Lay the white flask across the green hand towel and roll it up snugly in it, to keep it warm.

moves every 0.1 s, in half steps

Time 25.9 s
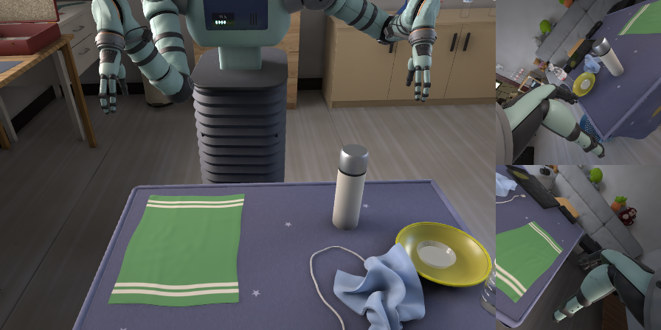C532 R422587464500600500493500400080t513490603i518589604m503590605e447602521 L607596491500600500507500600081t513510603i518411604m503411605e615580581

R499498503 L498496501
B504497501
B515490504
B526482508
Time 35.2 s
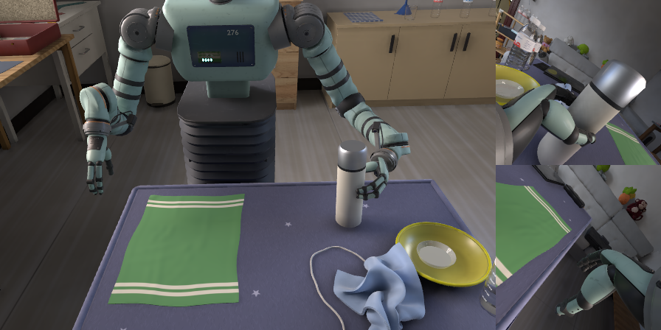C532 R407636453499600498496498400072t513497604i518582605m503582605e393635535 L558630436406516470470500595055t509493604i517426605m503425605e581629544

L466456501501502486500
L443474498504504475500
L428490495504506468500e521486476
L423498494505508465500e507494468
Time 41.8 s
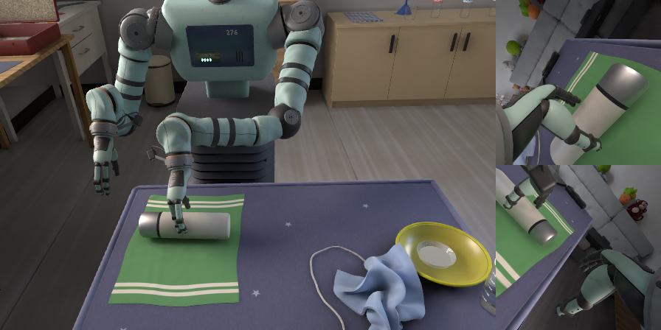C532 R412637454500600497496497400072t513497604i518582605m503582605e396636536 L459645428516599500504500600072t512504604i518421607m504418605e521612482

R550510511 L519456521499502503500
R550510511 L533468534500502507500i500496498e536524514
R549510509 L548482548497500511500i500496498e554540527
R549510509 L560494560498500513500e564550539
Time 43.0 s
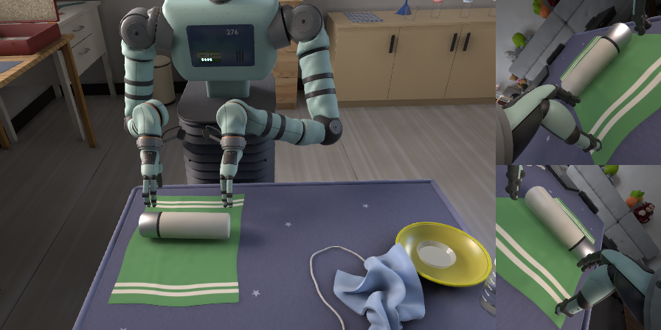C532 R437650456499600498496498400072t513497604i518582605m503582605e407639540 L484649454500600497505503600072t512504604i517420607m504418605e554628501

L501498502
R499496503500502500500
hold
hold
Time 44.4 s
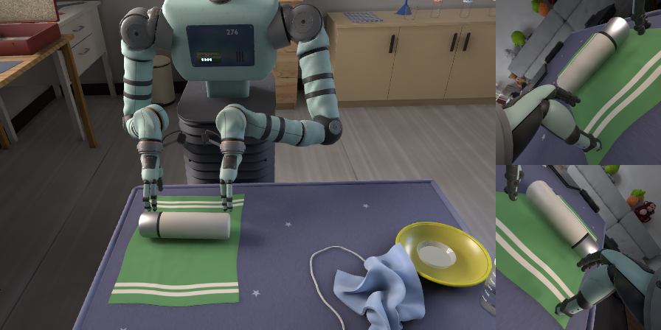C532 R436654456500600498496498400072t513497604i518582605m503582605e406639541 L484654454500600498504502600072t512504604i517420607m504418605e554628501

R497528499 L499526505
R498524501 L499516503
R499518503 L501506502
R501514502 L501506502
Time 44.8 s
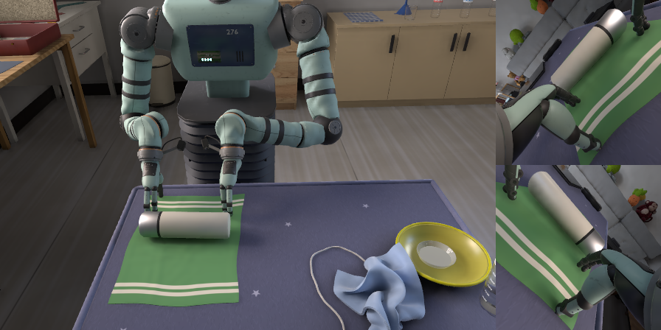C532 R436658456500600498496498400073t513497604i518582605m503582605e403638542 L483657455500600498504502600072t512504604i517420607m504418605e554629502

L501510502
R498508501t501500501m500499500 L500508500
R498506501 Li500496498
R498504501 L500506500i501496497
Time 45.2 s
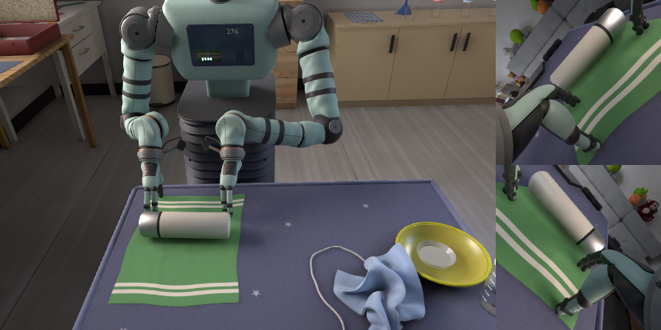C532 R436658456500600498496498400072t512497605i518582605m503582605e404638542 L483658455500600498504502600073t512504604i517420607m504418605e554629502

R499502503 L500504500t501499501i501495496
Li501498496
L499502503
R499502503 Li500501501
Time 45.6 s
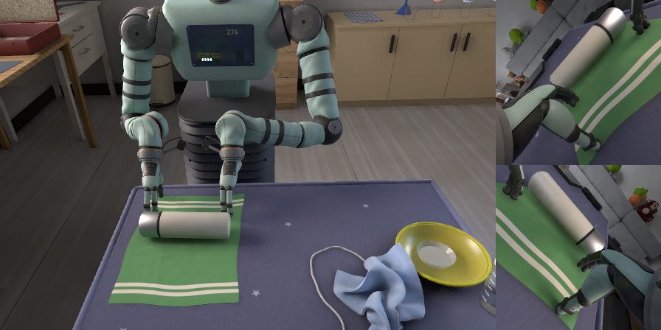C532 R436658456500600498496498400072t512497605i518582605m503582605e404638542 L483658455500600498504502600074t512504605i518417603m503418605e554629502

Li500501502
Rt501499499
hold
hold
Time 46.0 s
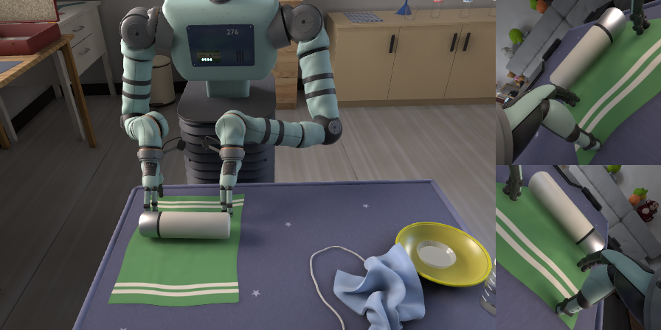C532 R436658456500600498496498400072t512497604i518582605m503582605e404638542 L483658455500600498504502600073t512504605i518418605m503418605e554629502

Rt501500500i500499500 Li500502501
Rt500506500i500495500m500495500 L501502502t501496500i500507501m500505500
Rt500507500 Li500506500
Ri500495500m500495500
Rt500503500i500495500m500495500 Lt500495500i500503500m500505500
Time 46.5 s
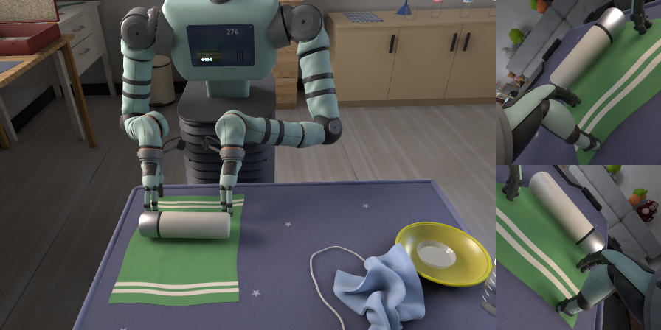C532 R436658456500600498496498400065t512499604i518577605m503578605e404638542 L483658455500600498504502600069t512503604i518424605m503420605e554629502

Ri500495500m500495500 Lt500494500i500505500m500505500
Ri500495500m500495500 Li500505500m500505500
Ri500495500m500495500 L500504500t501493500i500505500m500505500
Ri500495500m500495500 Lt501493500i500505500m500505500
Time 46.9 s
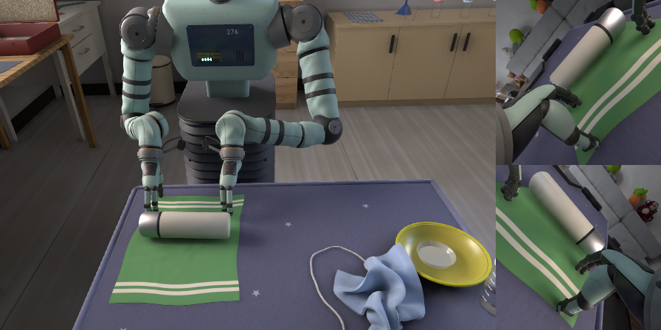C532 R436658456500600498496498400060t512499604i518571605m503573605e404638542 L483658455500600498504502600063t512501604i518428605m503422605e554629502

Ri500495500m500495500 Lt501497500i500505500m500505500
Ri500495500m500495500 L501502502i500505500m500505500
R500504500i500495500m500495500 Li500505500m500505500
Ri500495500m500495500 Li500505500m500505500
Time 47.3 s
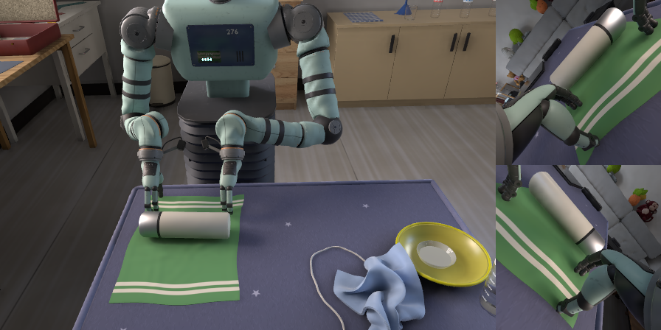C532 R436658456500600498496498400056t512499604i518566605m503570605e404638542 L483658455500600498504502600058t512499604i518431605m504426605e554629502

R498502501i500495500m500495500 L501504502i500505500m500505500
Ri500495500m500495500 Li500505500m500505500
Ri500495500m500495500 Lm500505500
Ri500495500m500495500 Li500505500m500505500
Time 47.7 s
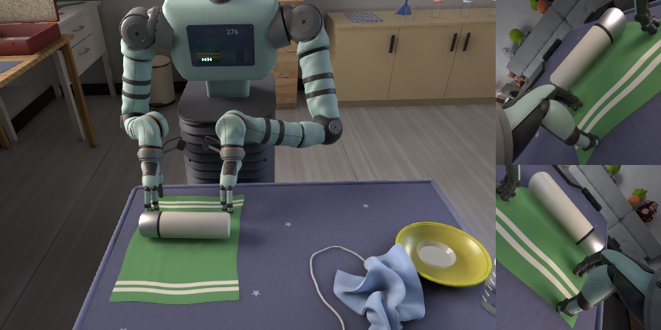C532 R436658456500600498496498400051t512499604i518560605m503567605e404638542 L483658455500600498504502600055t512499604i518433606m504431605e554629502

Ri500495500m500495500 L499502503m500505500
Ri500495500m500494500 Li500505500m500505500
Ri500494500m500499500 Li499505500m500505500
Ri500494500 L501504502i500506500m500505500
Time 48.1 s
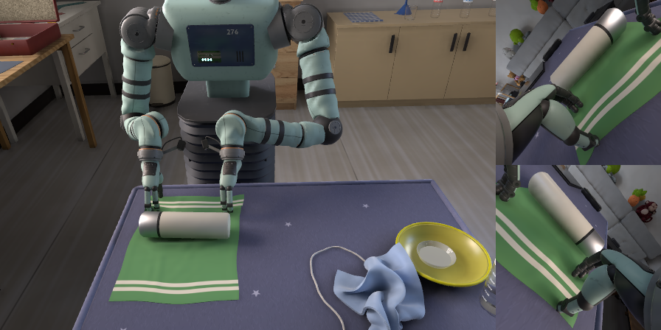C532 R436658456500600497496497400047t512500604i518554606m503565606e403638542 L483658455500600498504502600052t512499604i518434606m504435605e554629502

Ri500494500 Lm500505500
Li500507500m500505500
Rt500510501i500492498m500496499 Li500507500m500506500
Rt501518500i499488495m500493498 L500504504i500505500
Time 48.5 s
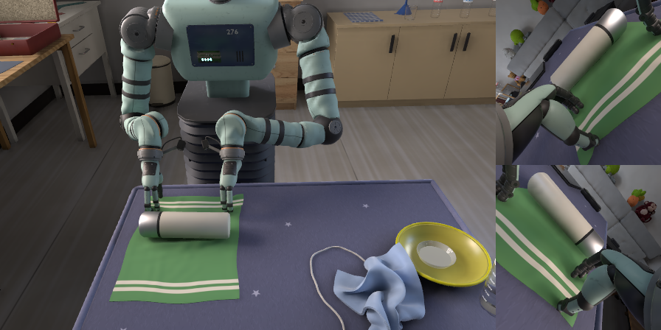C532 R436658456500600497496497400045t513501604i518553607m503565606e403638542 L483658454500600497504503600049t513499604i518436606m504438606e554629502

Rt501524499i499485494m500492498 L500504504i500503499m500506499
Ri499489496m500494499 Lm500507499
Rt501520497i500493498m500494499 Lt500492501i499508499m500503499
R499502498t501516497i500493499m500493499 Lt500485500i499512497m500504498
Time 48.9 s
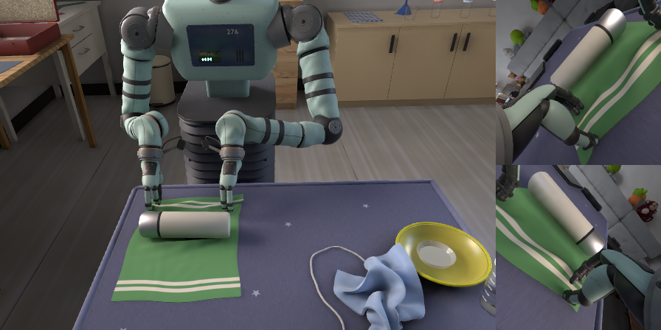C532 R436658456500600498496498400015t513519604i517538601m503556604e404638542 L483658455500600497504503600045t513498604i518440605m504441606e554629502

Rt501513497i500493499m500492499 Lt501477499i499515497m500506498
R500500500t501510498i499493499m500493500 Lt501477498i500511496m500506498
R500500500t501509498i498493498m500494500 Lt502479497i500508498m500506499
R500502500t501511497m500493499 Lt502484497i500508498m500508499
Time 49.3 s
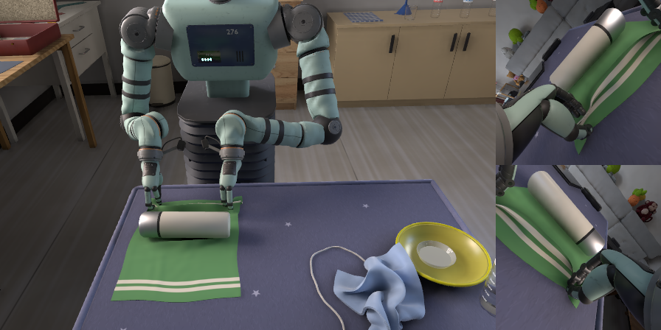C532 R436658456500600497496497400002t513526603i518534602m503548603e403638542 L483658455500600499504501600015t513479603i517455602m504448603e554629502

Rt501512496i498493496m500493499 Lt501489497i500507499m500507499
Rt502513496m500494499 Lt501492498i500507499m500507499
R500504500t502513496m500496499 Lt500492498i499507499m500506499
Rt502513496m500497499 Lt500493499i499508499m500505500
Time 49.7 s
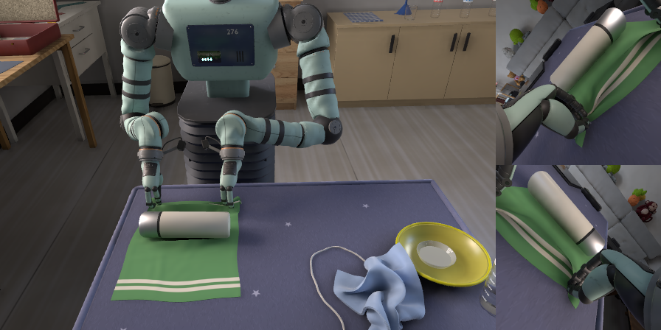C532 R436658456500600497496497400000t512527603i517534602m503542602e403638542 L483658455500600498504502600001t514471602i517460602m504456602e554629502

Rm500497500 L499504503t500491498i499509498m500505500
Rt502513496 L501506502500500500500t501490497i500509497m500506499
Rt502513496 L501506502t501488496i499510496m500507499
Rt503514496 Lt500487496i498510496
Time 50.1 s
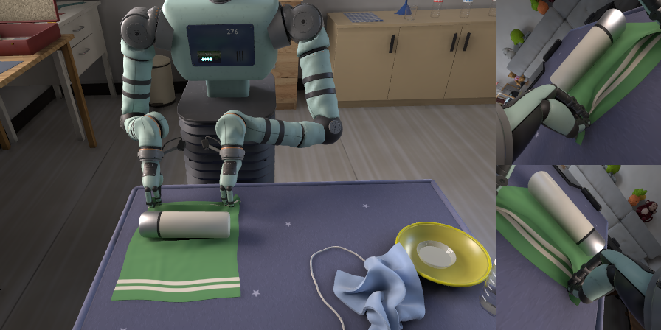C532 R436658456500600497496497400000t512528602i517534602m503539602e404638542 L483658455500600498504502600000t515472603i519463603m503459603e554629502

Rm501499500 Lt500487496m501506499
Lt501487496i497508496m501506499
Rm500499500 Lt501487496m501506498
Li497509495m500506498
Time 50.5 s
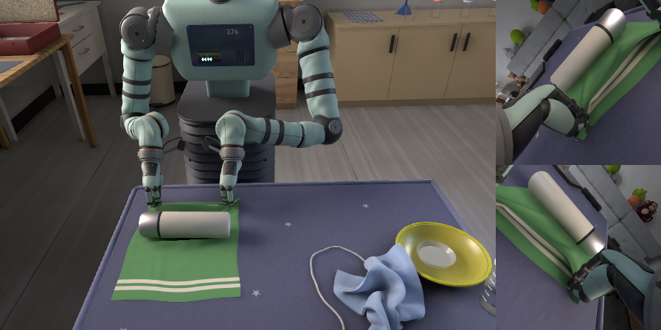C532 R436658456500600498496498400000t512529603i517534603m504538603e404638542 L483658455500600497504503600000t513470603i518464603m504462604e554629502

R497502499 L499504503i498510495m501506498
R499492494m500499500 L501494497t502486495
R499480489t503514496 L500482493t502486495
R499470487 L500472488m499505497
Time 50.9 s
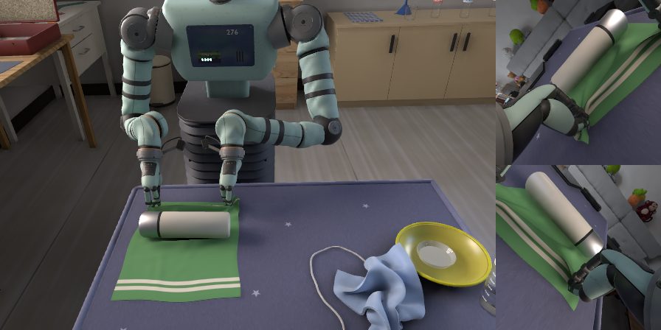C532 R436656455500600498496498400000t511530603i517535603m504538603e404639541 L483656454500600498504502600000t513470603i517464603m506464605e554629502

R501468490501500502500m500499499 L501470490
R500478496t503513495m500498499 L500480496t503486495
R500490500
L499496503500498500500
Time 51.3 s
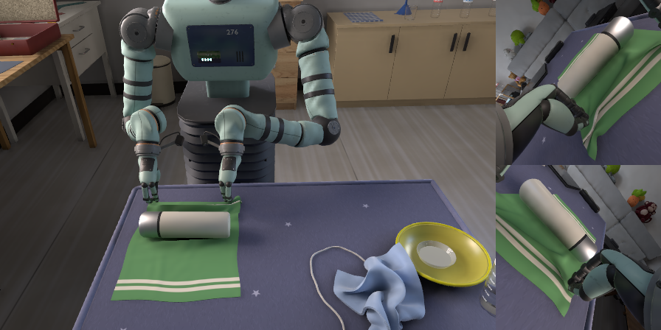C532 R436652453500600498496498400000t511531603i517535603m503538603e406639538 L483652452500600498504502600000t512469603i517464603m505465604e553628501

Ri499494497 Li499507496m499499498
L501498502
R501496502t502508497i500497498m501500500 L500496500t502487495i499507497m499499499
R503492498t502499499i501507501m499509502 L496490498t501498499i500497501m500492502
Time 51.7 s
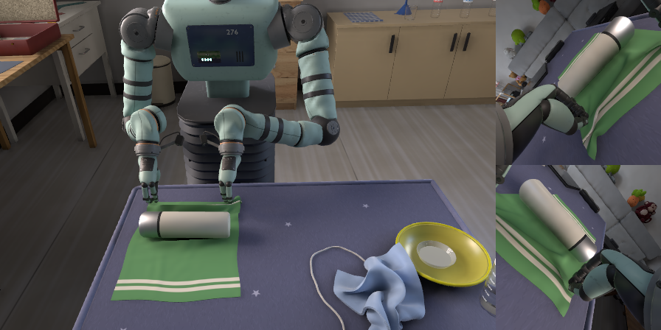C532 R436652453500600498496498400000t511531603i517537604m503538603e406639538 L483652452500600498503502600000t512467603i518461604m504463603e552629501

R507488496t501484501i502526504m499520503 L493486495t500516502i501478503m499475504
R507486496t500475501i502532502m500528502 L489486493t500526502i502468502m499468502
R505486497t500477502i500523501 L490488494t500525502i500475501
R503492498i500515499m501516500 L495492496i499483498m500486499
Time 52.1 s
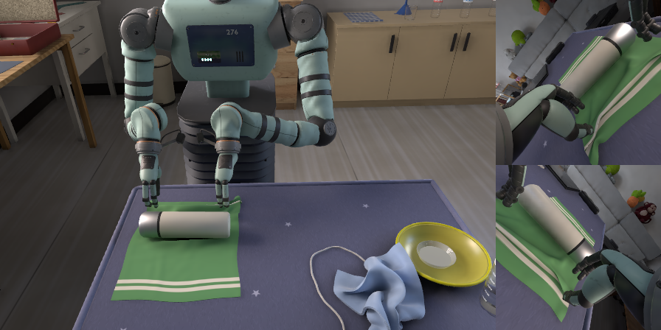C532 R437650452500600498496498400040t512512604i519565607m503563606e408639536 L481650450500600498503502600040t512487605i519435607m503434606e549628500

Rt500495500i499507499 Lt500506500i499494498
Rt500499500 L501496502
Rt501500500i499501499
hold
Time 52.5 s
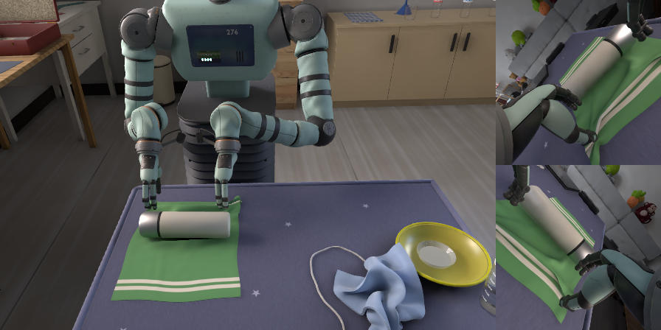C532 R437650452500600498496498400052t513507604i517572605m504571606e409639535 L481649450500600498503502600052t512493605i518429605m504429606e549628499

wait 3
R501496502
hold
hold
R501498502
R501504502 L499504503
R501516502 L499516503500502500500
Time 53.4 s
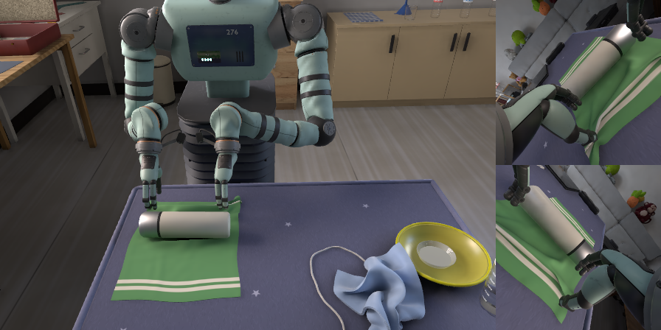C532 R437650452500600498496498400052t513507604i517572605m504571606e409639536 L481650450500600498503502600052t512493605i518429605m504429606e549628499

R501526502 L501524502
R501530502501500497500 L501530502
R501528502 L501530502
R500524500 L500524500
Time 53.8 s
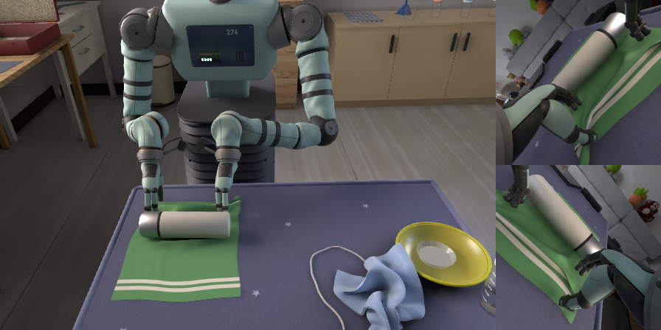C532 R437657452501600499496499400052t513507604i517572605m504571606e406639538 L481657450500600498504502600052t512493605i518429605m504429606e551628500

R501520502 L501520502
R499518503t500501500m500501500 L501520502
R498514501 L501516502t501500500
R499510498 L500512500500500500500t502501500
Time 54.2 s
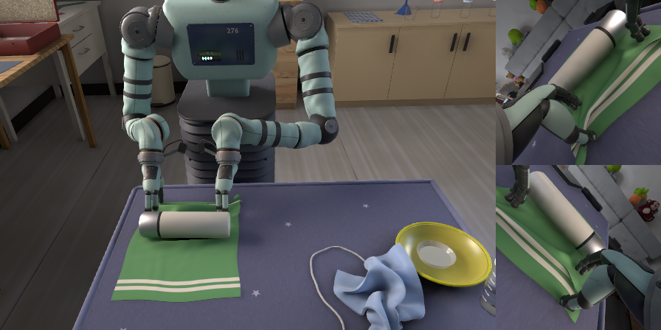C532 R437658452501600499496499400051t513508604i517572605m503572605e406638538 L481658450500600499504501600051t512492604i518429605m504427605e551628500

R499508498 L500508500
R498506501 L501506502
R499504503 L501504502
R499502503t500501501
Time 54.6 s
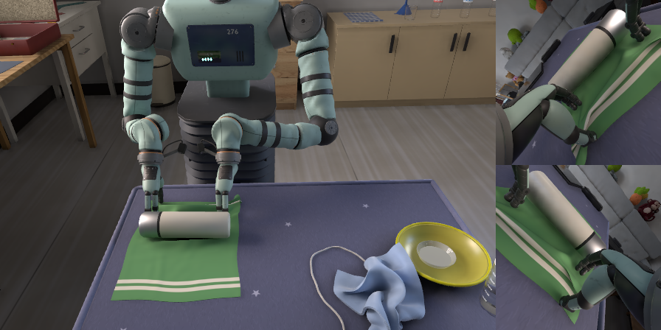C532 R437658452501600499496499400052t513507604i517572605m504571605e406639538 L481658450500600499504501600052t512493604i518429605m504428605e551628500

L501502502
Lt502500501
Lt502500501m499500500
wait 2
Rt500499500i500499500 Li500501500m500501500
Rt500504500i500495500m500495500 Lt501496500i500505500m500505500
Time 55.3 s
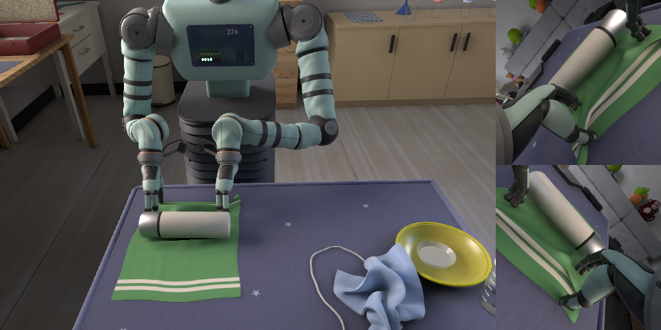C532 R437658452501600499496499400051t513507605i517571605m504571605e406639538 L481658450500600499504501600051t513493605i518429605m503429605e551628500

Lt500496500
Ri500495500m500495500 Li500505500m500505500
Ri500495500m500495500 Li500505500m500505500
Ri500495500m500495500 Lt500496500i500505500m500505500
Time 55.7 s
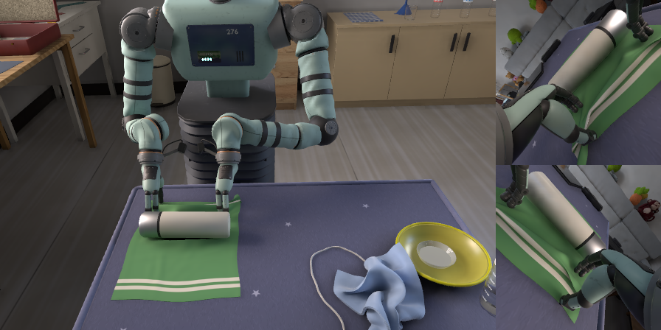C532 R437658452501600499496499400045t513508605i517565605m504567606e406639538 L481658450500600499504501600044t512492605i518436605m503435605e551628500

R500504500t500499500i500495500m500495500 Li500505500m500505500
Ri500495500m500494500 Li500505500m500505500
Ri500495500 Li500505500m500505500
Ri500496500m500494500 Lt501495500i500505500m500506500
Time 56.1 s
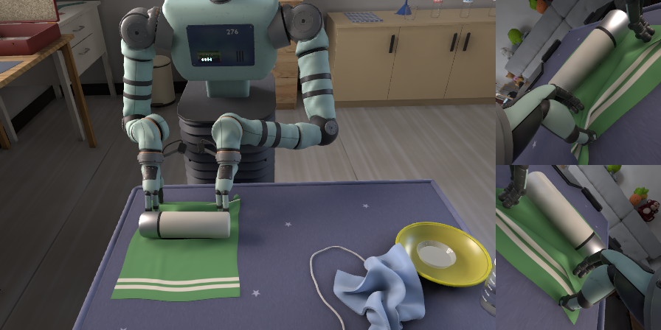C532 R437658451501600498496498400042t512506605i517559605m504564606e406639538 L481658450500600499504501600040t512492605i518442605m503437606e551628500

Ri500495500m500499499 L499504503i500505500m500501500
Ri500496500 Lt501500500i500505500
Ri500495500 Li500505500
Ri500495500 Li500505500
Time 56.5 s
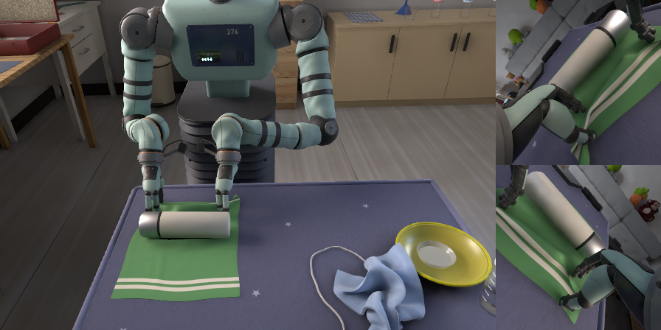C532 R437658452501600499496499400039t512507605i517554605m504563605e406639538 L481658450500600498504502600037t512491605i518448605m503436606e551628500

Ri500495500 Li500505500
Ri500495500 Li500505500
Ri500494500 Li500506500
R499506503 Li500506500
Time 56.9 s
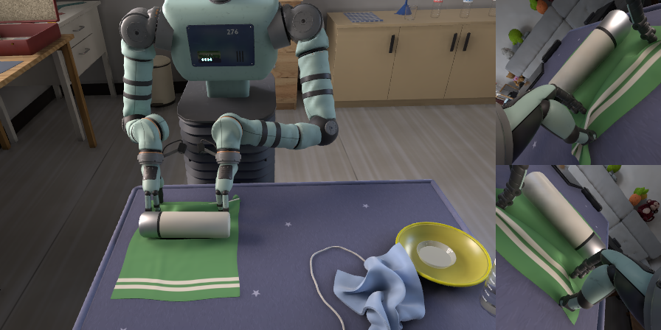C532 R437658451501600498496498400038t512506605i517551606m504563605e406639538 L481657450500600498504502600035t512492605i518451606m503437606e551628500

Rt501509500i500494498m500498500 Lt501493499i500504498m501503499
R499504503t501517498i500489495m500495499 Lt501485498i499509496m501505498
Rt501523497i499486494m500493499 L499504503t501478497i499514494m500508498
Rt501522497i499489496m500493499 Lt502479497i499513495
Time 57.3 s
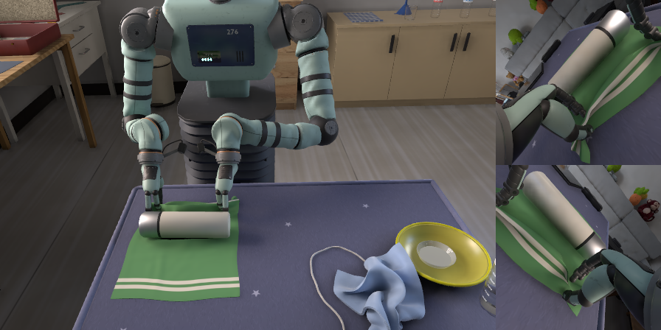C532 R437658452501600499496499400016t513520603i517540602m504558604e406639538 L481658450500600498504502600014t513479603i517461602m503443604e551629500

R500504500t501516497i499492498m500493499 Lt502484497i499509497m500506499
Rt501511497i500493499m500493499 Lt501488497i499507498m500506499
Rt501510497i500492498m500494499 L501502502t501488497i499508498
Rt501512497i500491497m500495500 Lt501487496i500509497m500504500
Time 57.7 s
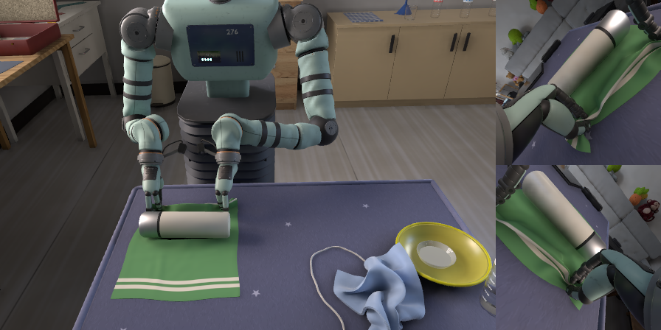C532 R437658452501600498496499400005t513525603i517537603m504550603e406639538 L481658450500600498504502600006t512475603i517463603m503450603e551628500

Rt501513497i499490496m500496500 Lt502485496i499510495m500504500
Rt502514496i499489495m500496500 Lt502484495i499511494m500504500
Rt502515495m500496499 Lm500504500
Rt502516495m500496499 Lt502483495i498510495m500504500
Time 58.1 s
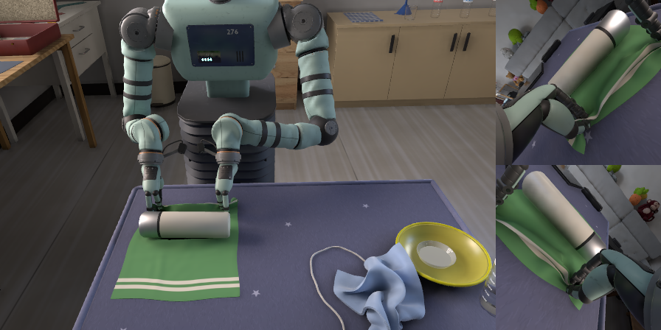C532 R437658452501600498496498400003t512526603i517537603m504546603e406639538 L481658450500600498504502600004t512475603i517464603m503454603e551628500

hold
R499504503t502517495m500498500 Lt502482494m500502499
Rm500498500 Lt502482494m500502499
Rm500498500
Rt502517494
Rm500498499
hold
L502502499
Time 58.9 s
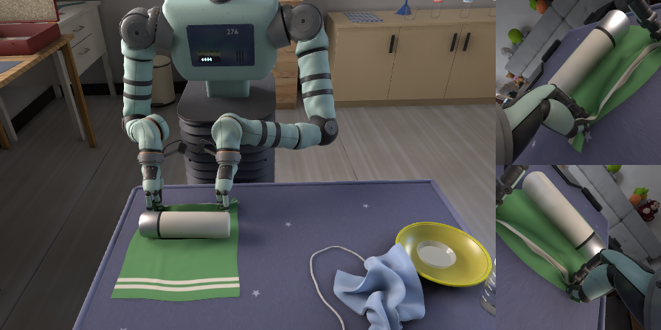C532 R437658452501600498496498400001t513526604i517537604m504543603e406639538 L481658450500600498504502600000t511473603i518463604m503458602e551628500

R499502498m500498500 L501498497
R498496497 L502494496
R499490494499498503500t502518494 L501488495
R499484494 L500482493t504484495
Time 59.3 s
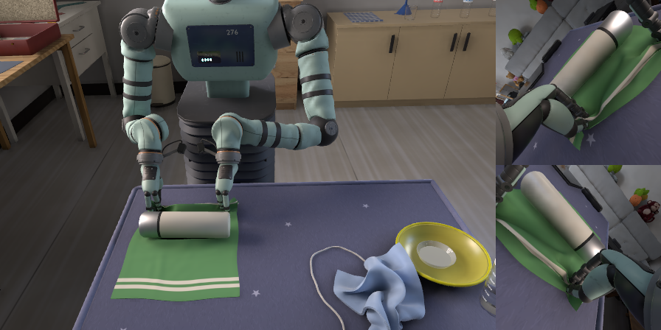C532 R437657450500600498497498400000t512527604i517537604m503542603e406639537 L481656449500600498504502600000t510471603i518463604m503457602e551628500

R499480494 L500478493
R499478494 L500478493m500501500
R499482494m500498499 L500482493
R500486496 L501488495t504484494m500502500
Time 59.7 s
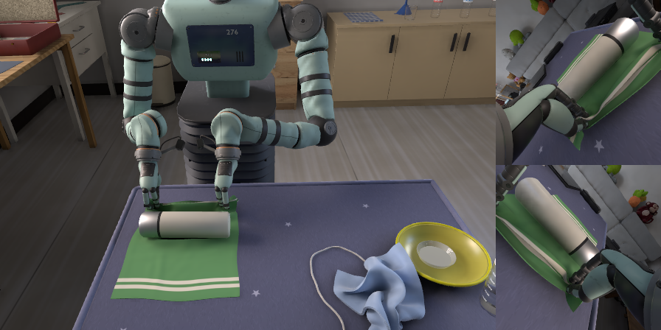C532 R437653449500600498497498400000t513527604i518538604m503541603e407638535 L481653447500600498504502600000t510471603i518463604m503457603e550628499

R501490497 L502492499
hold
hold
hold
hold
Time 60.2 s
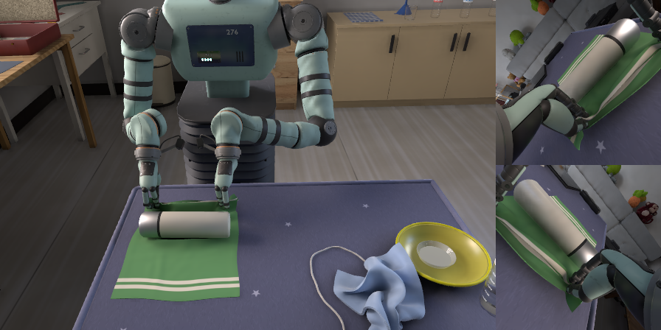C532 R437652448500600498497498400000t513527604i518538604m503541603e408638534 L481652447500600498504502600000t510471603i518463604m503458603e549628498

R500480496e491496480 L499480494
R499462487e485490462 L498462485
R500454472500502500500e498488448 L499456470
R498454457 L498456457
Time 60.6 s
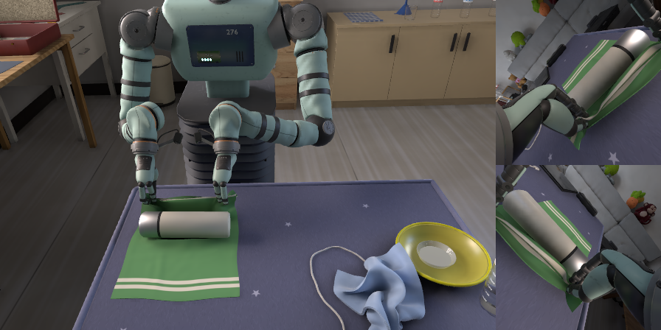C532 R437645444500600498496498400000t513527604i518538604m503541603e407637527 L481645442500600498504502600000t510470603i518463604m503458603e547626496

R498464444 L498464444499498498500e487470457
R500472436 L499472434
R499482434 L498482432
R497490435 L500490436
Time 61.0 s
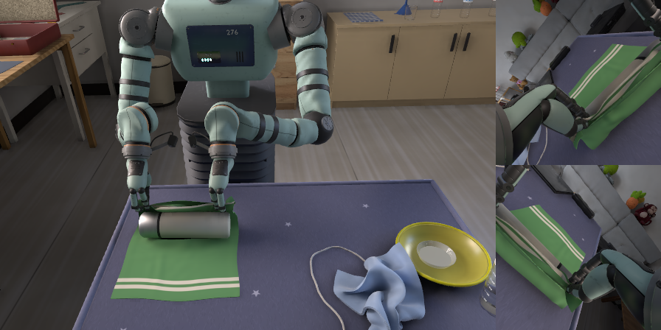C532 R436641429500600499496499400000t513527604i518538604m503541603e409633513 L480640427501600499503501600000t510470603i518463604m503458603e544619486

R498498441498500501500 L501498442
R499502445 L500504447
R498508453 L499510454
R498514460 L499514459
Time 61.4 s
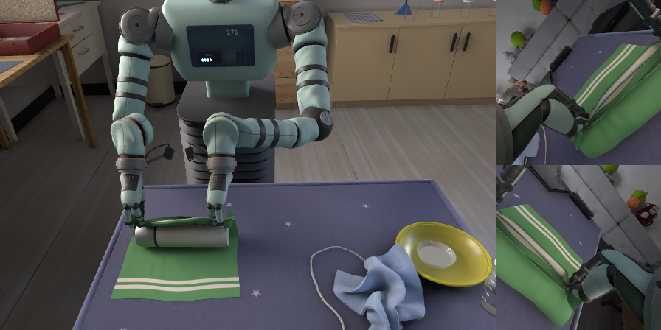C532 R436642417499600499496499400000t512527604i518538604m503541603e409628504 L480642416501600499503501600000t510470603i518463604m503457603e542614481

R499516466 L500516463
R500518468 L500518468
R500520468 L501518469t505485495
R497522470 L499518470e494484485
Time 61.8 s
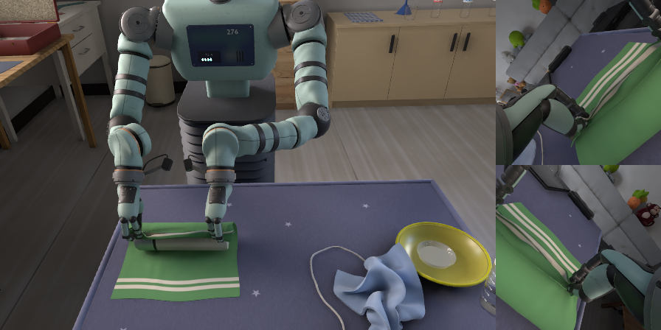C532 R436644411499600499496499400000t512529603i518538604m503541603e409624499 L479644409501600498503502600000t509469603i518463604m503457603e540610478

R498516476 L499512475e495484487
R498510485 L503508485m501503499
R497504495 L501502495
hold
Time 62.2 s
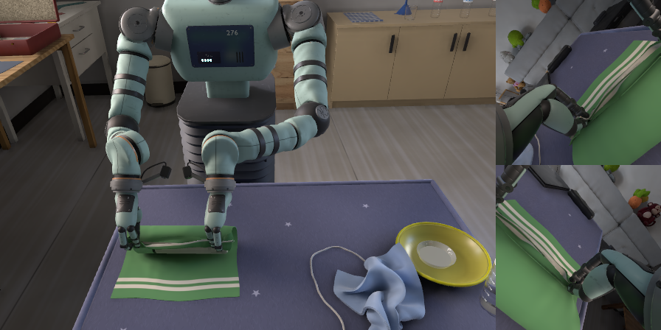C532 R435646406499600499496499400000t512529603i518539604m503541603e409622496 L479646404501600498503502600000t510469603i518463604m504457604e539607476

hold
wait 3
R501500502t502514495i498488494m500500499 L501498502t505487495i497510495m500502499
R500500500t502505498i500500499m500508501 L500498500t504497499i499498500m499494501
R499500498t501490501i500519502m500518502 L501498497501502502500t503512501i500481502m499485501
